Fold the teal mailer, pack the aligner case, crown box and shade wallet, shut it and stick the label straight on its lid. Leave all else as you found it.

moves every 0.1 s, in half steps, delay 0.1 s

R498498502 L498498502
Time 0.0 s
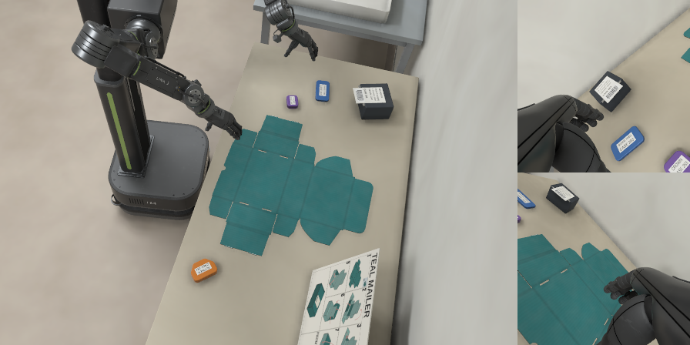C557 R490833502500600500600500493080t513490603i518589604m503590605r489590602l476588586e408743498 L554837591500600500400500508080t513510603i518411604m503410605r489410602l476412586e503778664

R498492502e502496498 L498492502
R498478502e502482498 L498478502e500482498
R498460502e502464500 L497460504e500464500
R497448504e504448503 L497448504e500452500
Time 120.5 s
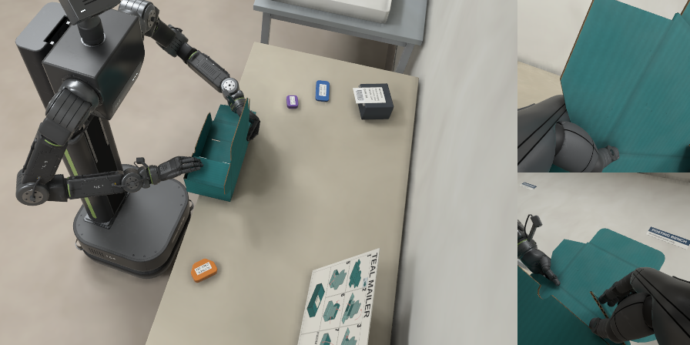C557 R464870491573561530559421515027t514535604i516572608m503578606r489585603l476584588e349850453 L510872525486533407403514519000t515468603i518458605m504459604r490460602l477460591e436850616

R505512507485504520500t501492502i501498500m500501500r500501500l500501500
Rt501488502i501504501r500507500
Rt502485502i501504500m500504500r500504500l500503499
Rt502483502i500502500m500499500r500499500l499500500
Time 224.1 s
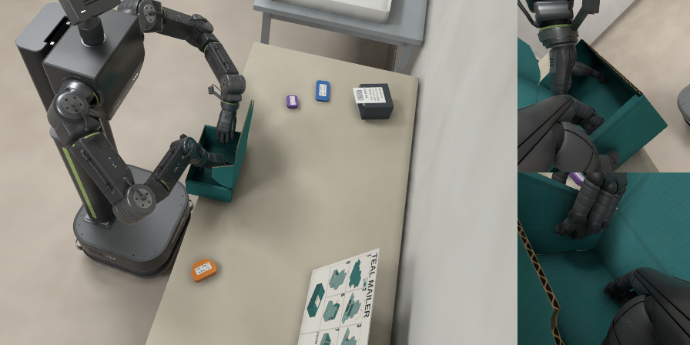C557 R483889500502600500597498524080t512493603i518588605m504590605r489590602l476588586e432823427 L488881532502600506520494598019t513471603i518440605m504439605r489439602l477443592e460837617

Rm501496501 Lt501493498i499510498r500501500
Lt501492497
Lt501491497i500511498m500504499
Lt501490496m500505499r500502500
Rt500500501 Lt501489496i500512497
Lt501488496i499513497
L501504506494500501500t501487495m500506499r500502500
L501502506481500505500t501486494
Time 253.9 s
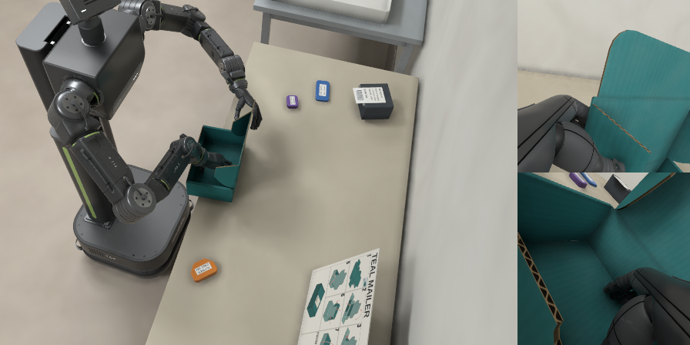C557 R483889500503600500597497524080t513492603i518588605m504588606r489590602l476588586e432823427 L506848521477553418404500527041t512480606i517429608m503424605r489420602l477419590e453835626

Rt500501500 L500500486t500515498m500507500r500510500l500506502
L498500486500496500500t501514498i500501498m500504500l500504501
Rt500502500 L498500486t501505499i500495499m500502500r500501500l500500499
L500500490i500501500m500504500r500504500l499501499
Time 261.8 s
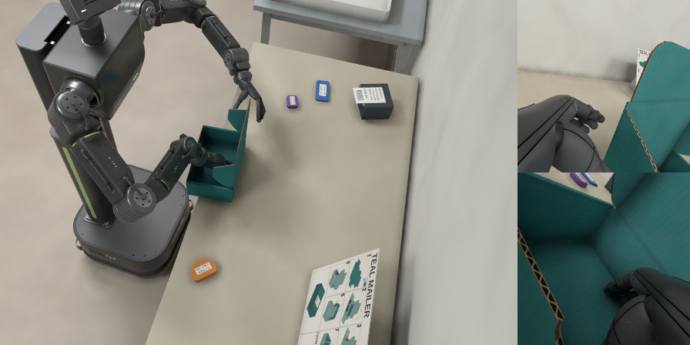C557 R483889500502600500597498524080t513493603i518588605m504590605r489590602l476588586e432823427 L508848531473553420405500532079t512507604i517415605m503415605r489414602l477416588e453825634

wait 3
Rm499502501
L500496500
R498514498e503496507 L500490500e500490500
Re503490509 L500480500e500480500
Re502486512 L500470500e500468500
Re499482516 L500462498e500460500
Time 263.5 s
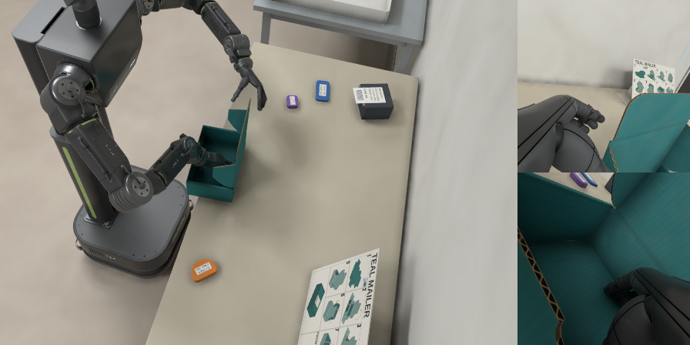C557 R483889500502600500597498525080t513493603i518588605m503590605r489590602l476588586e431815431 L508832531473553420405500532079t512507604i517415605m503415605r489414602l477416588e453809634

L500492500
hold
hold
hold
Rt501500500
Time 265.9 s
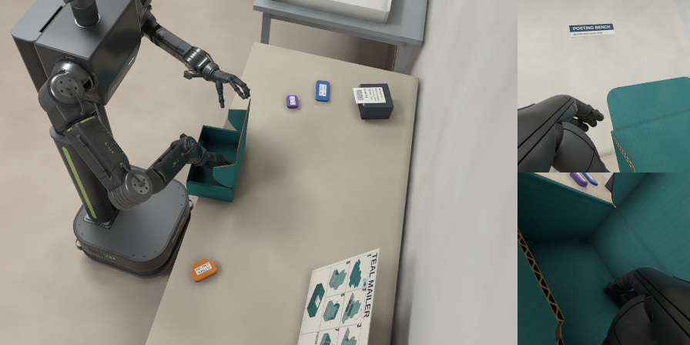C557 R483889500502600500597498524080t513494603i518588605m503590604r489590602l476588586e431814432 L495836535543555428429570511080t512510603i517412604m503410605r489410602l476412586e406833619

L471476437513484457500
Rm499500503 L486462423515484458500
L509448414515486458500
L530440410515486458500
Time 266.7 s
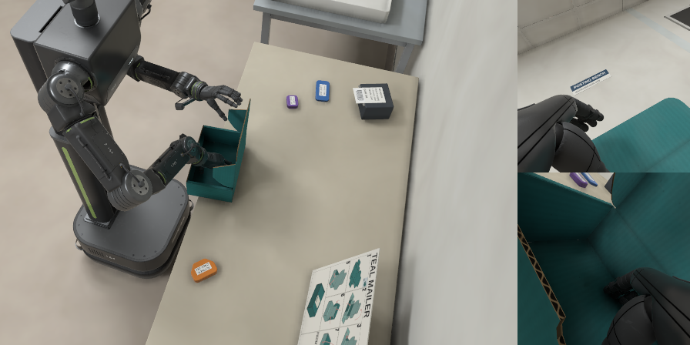C557 R483889500502600500597498524080t513494603i518588605m504591605r489590602l476588586e431814432 L496824513576535446468593515080t512510603i517412604m503410605r489410602l476412586e397843583

hold
hold
hold
hold
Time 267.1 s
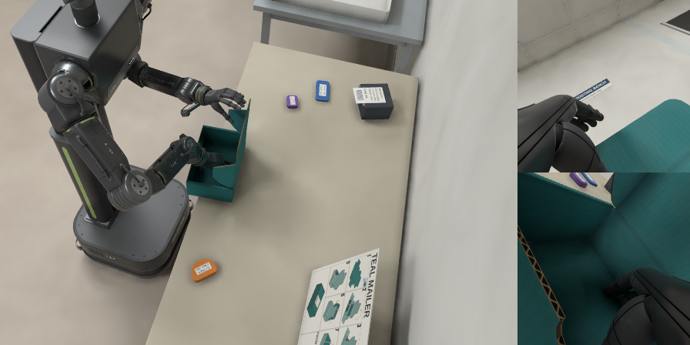C557 R483889500502600500597498524080t513494603i518588605m504590605r489590602l476588586e431814432 L499822510580530447475595517080t512510603i517412604m503410605r489410602l476412586e399844579

Rm499499502
L506502501
L510504502
Rm499498502 L510506502
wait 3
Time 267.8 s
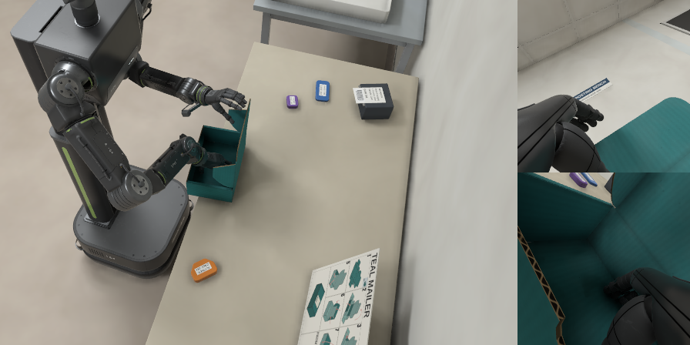C557 R483889500502600500597498524080t513493603i518588605m504590605r489590602l476588586e431814432 L499823511579530447475595517080t512510603i517412604m503410605r489410602l476412586e400844580

hold
hold
hold
hold
Rm498498502
hold
hold
hold
Rm499497502
hold
hold
hold
hold
hold
hold
hold
hold
hold
Rm498497503
hold
hold
hold
hold
hold
hold
hold
Rm499496503
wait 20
L514514498
L523524498500502500500
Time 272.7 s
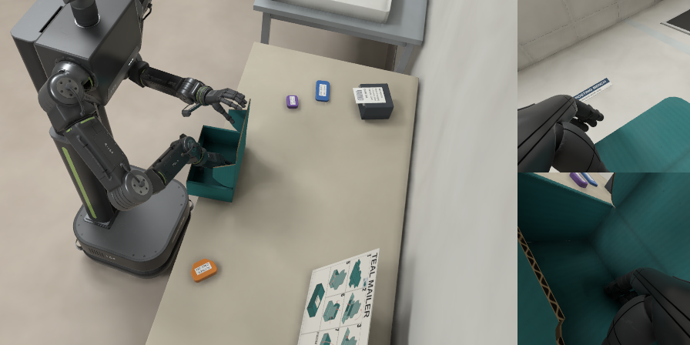C557 R483889500502600500597498524080t513493603i518588605m503590605r489590602l476588586e431814432 L499823511579530447475595517080t512510603i517412604m503410605r489410602l476412586e400844580

L517532497
L504530499
L489524502
L483518503
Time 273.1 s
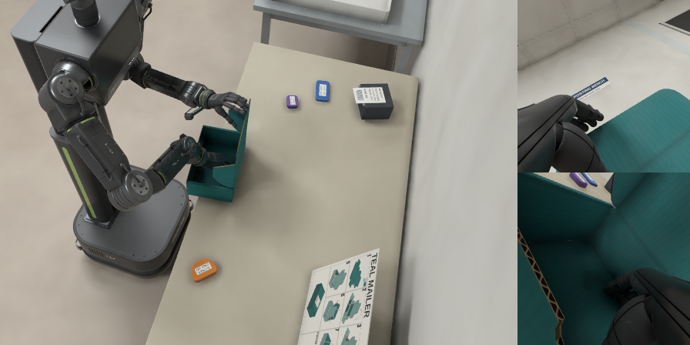C557 R483889500502600500597498524080t513493603i518588605m503590605r489590602l476588586e431814432 L501827510579530447475595517080t512510603i517412604m503410605r489410602l476412586e401845579

Rm498496502 L483516503
L486518502
L486524502
Rm499495503 L483532503
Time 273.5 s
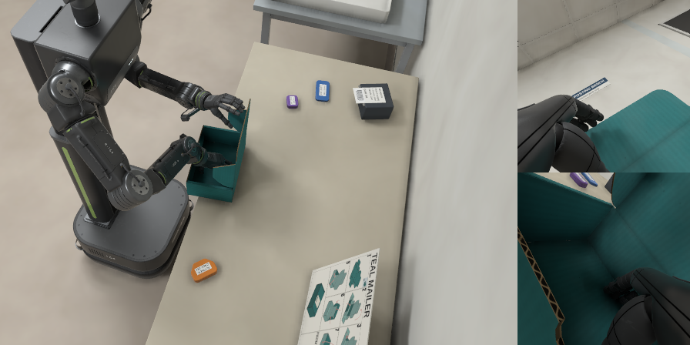C557 R483889500502600500597498525080t513493603i518588605m503590605r489590602l476588586e431814432 L498830511579530447475595517080t512510603i517412604m503410605r489410602l476412586e398844579

L479540505e476492508
L477546506502500502500
L475548514506500511500
L475548520513500520500
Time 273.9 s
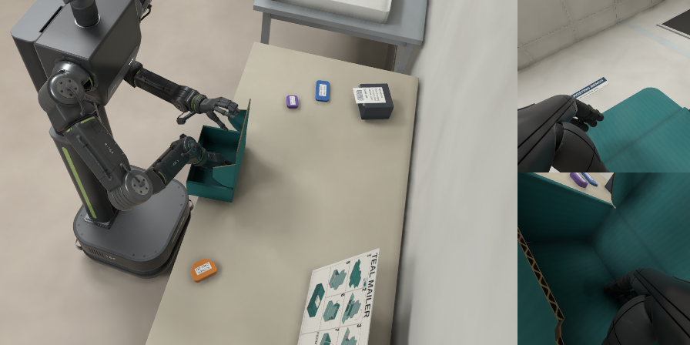C557 R483889500502600500597498525080t514493603i518588605m503590605r489590602l476588586e431814432 L494836512579531447475595517080t512510603i517412604m503410605r489410602l476412586e394842580

L477542521520500529500
L479538517525500536500
L480534513528500541500
L482532509528500543500
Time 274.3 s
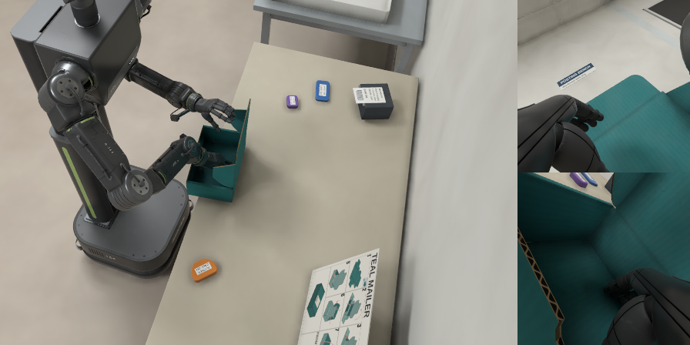C557 R483889500502600500597498524080t513493603i518588605m503590605r489590602l476588586e431814432 L489843515573548451460588527080t512510603i517412604m503410605r489410602l476412586e389840585

L489530508528500543500
L493524507526502539500
L484506512520510527500
L475486514512520516500
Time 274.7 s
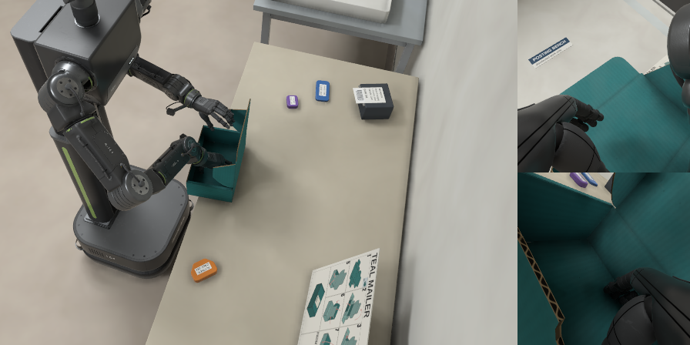C557 R483889500502600500597498524080t513493603i518588605m503590605r489590602l476588586e431814432 L486848516559570460442571539080t512510603i517412604m503410605r489410602l476412586e391840590

L479466517505528507500
L491452517502534502500
L508444513500536500500
L519440511500536500500
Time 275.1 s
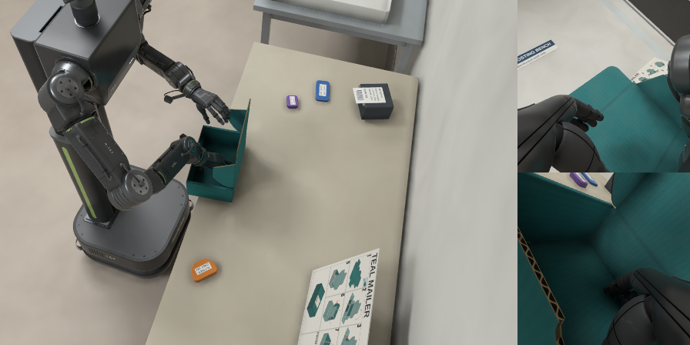C557 R483889500502600500597498524080t513493603i518588605m503590605r489590602l476588586e431814432 L482842519549574454446567550080t512510603i517412604m503410605r489410602l476412586e400839605

L519444507500526500500
L514452504
L508468499
L504484499
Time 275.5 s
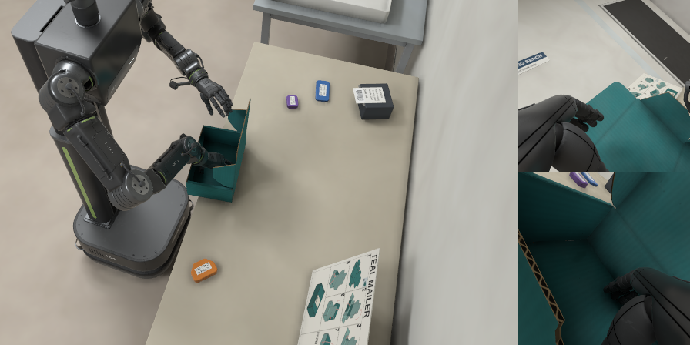C557 R483889500502600500597498524080t513493603i518588605m503590605r489590602l476588586e431814432 L484833520543574448453567557080t512510603i517412604m503410605r489410602l476412586e417835617

hold
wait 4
L502500498
L503500496
hold
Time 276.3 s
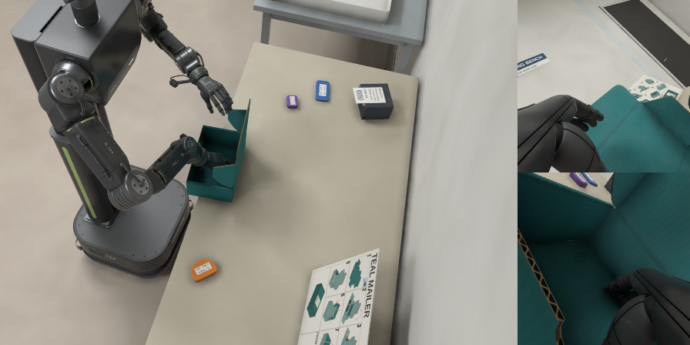C557 R483889500502600500597498524080t513493603i518588605m503590605r489590602l476588586e431814432 L484832520543574448454568557080t512510603i517412604m503410605r489410602l476412586e419835618

hold
hold
hold
hold
hold
hold
hold
hold
Rm499496503
hold
hold
hold
hold
hold
hold
hold
hold
hold
hold
hold
hold
hold
hold
hold
hold
Rt501500500
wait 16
Rm500496503
hold
hold
hold
hold
hold
hold
hold
Rm499497502
hold
hold
hold
hold
hold
hold
hold
hold
hold
hold
Rm498496503
hold
hold
hold
hold
hold
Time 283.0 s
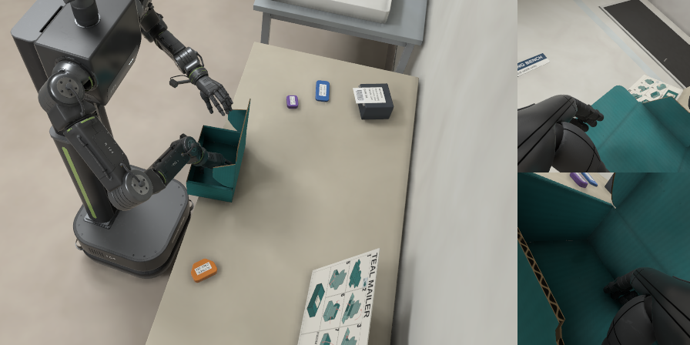C557 R483889500502600500597498525080t513493602i518588605m503590605r489590602l476588586e431814432 L484832520543574448454568557080t512510603i517412604m503410605r489410602l476412586e419835618

hold
hold
hold
hold
Rm499497503
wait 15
L516490490491494493500
L529480482482486483500
Rm500497503 L538474476473480476500
L543472472470476471500
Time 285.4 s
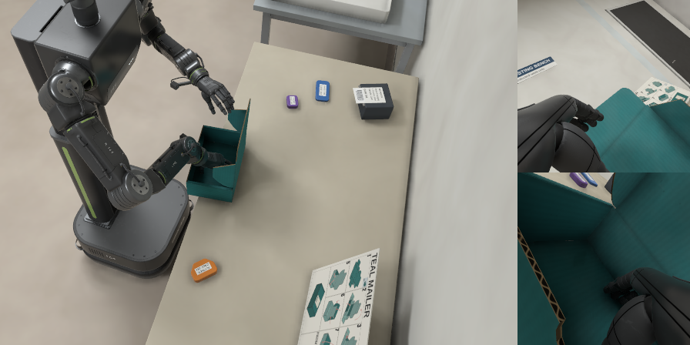C557 R483889500502600500597498524080t513493602i518588605m503590605r489590602l476588586e431814432 L487830518549568445455573551080t512510603i517412604m503410605r489410602l476412586e417836615

L545474473470476471500
L549478473470476469500
L553484472472476469500
L559492471474476470500
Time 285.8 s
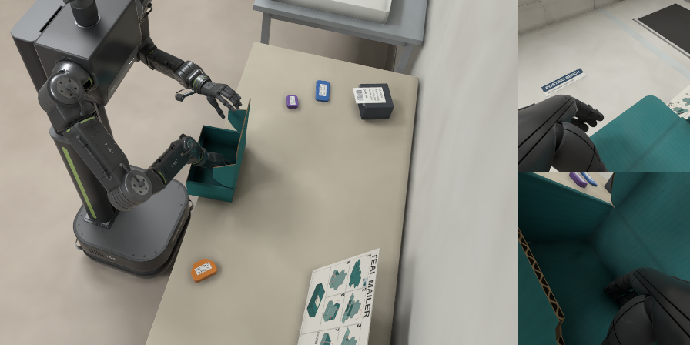C557 R483889500502600500597498524080t514493603i518588605m504590605r489590602l476588586e431814432 L494825514566549443463587532080t512510603i517412604m503410605r489410602l476412586e408842600

L563504473480480475500
Rm499496502 L562514477485484479500
L547516485490490488500
R498524498
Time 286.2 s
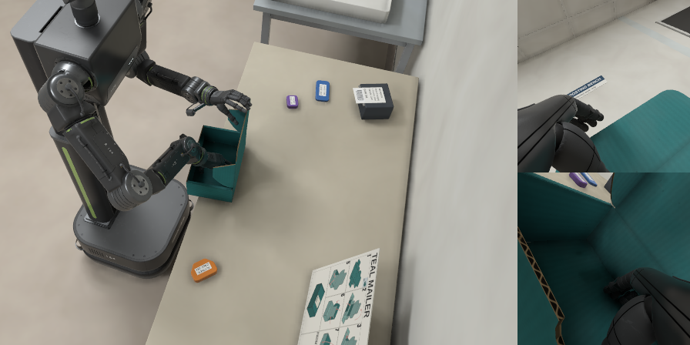C557 R483889500502600501597498524080t514493603i518588605m504590605r489590602l476588586e431814432 L504824510578532446474595519080t512510603i517412604m503410605r489410602l476412586e406845583

L512504498
hold
Rm498496503
hold
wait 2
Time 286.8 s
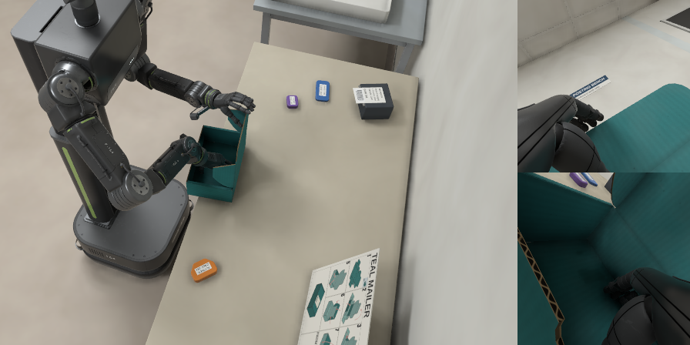C557 R483889500502600500597498525080t514493603i518588605m503590605r489590602l476588586e431814432 L506825509579530447474595517080t512510603i517412604m503410605r489410602l476412586e407846579

hold
hold
hold
Rm499496503
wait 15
Rm499495502
hold
hold
hold
Rt500501500
hold
Rm499495503
hold
hold
hold
hold
Rm499495504
hold
hold
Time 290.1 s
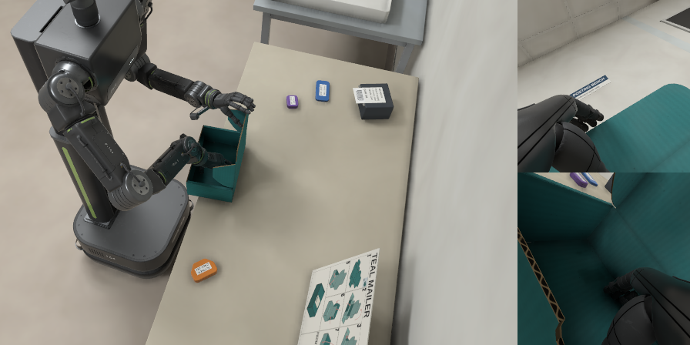C557 R483889500502600500597498524080t514493602i518588605m503590605r489590602l476588586e431814432 L506825509579531447474595517080t512510603i517412604m503410605r489410602l476412586e407846579

Rt500498501
Rt499497501
Rt499497500
Rt499499500
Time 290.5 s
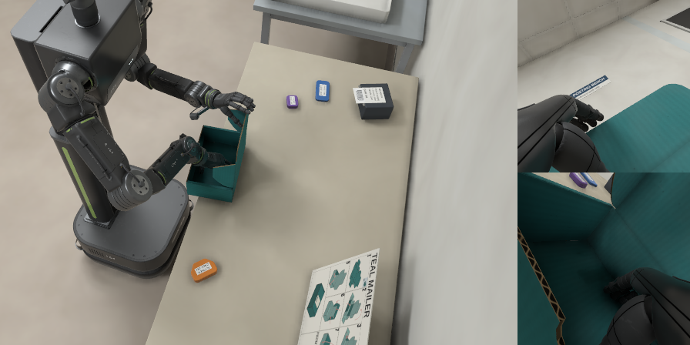C557 R483889500503600501597497524080t513491603i518588605m503590606r489590602l476588586e430814432 L506825509579530447474595517080t512510603i517412604m503410605r489410602l476412586e407846579

hold
Rt500501500m500495502
hold
Rt500501500
Rt500502500
hold
Rt500503500
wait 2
Rt500502501 L500510500
L492518501
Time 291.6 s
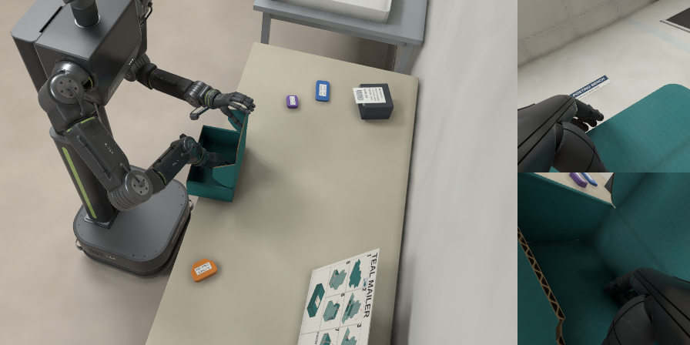C557 R483889500502600500597498524080t513492603i518588605m504590605r489590602l476588586e431814432 L506825509579530447474595517080t512510603i517412604m503410605r489410602l476412586e407846579

L485522504
Rm499494503 L481518505
L481514503
Rt500501500 L483516503
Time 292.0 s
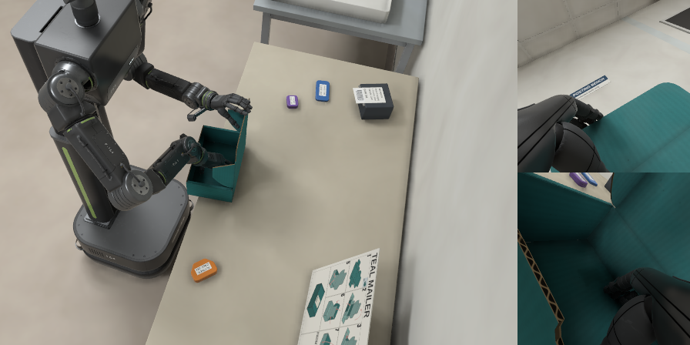C557 R483889500502600500597498524080t513493603i518588605m504590605r489590602l476588586e431814432 L503827510579530447475595517080t512510603i517410604m503410605r489410602l476412586e404845579

L484522501
L483530503i500503501
L479540503i500505502
Rt500501500 L475552504i500508503
